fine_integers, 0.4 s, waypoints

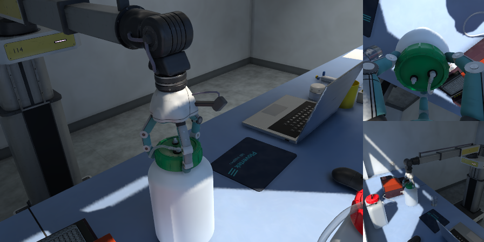R 1002 10 225, 1 0 -100, 15 -99 0, 90, tips 0 -56 146, 44 26 146, -45 27 146. Camera 1446 -327 593, -69 55 -47, 65 76 -7
100220,1028,22484,-31298,-2372,-114,9032,0,-5578,14627,4412,2560,14611,-4522,2702,14632

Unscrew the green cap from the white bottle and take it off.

99973,1086,22486,-27363,-15494,-20,7534,0,-1265,13501,-801,-427,11857,793,-495,11974
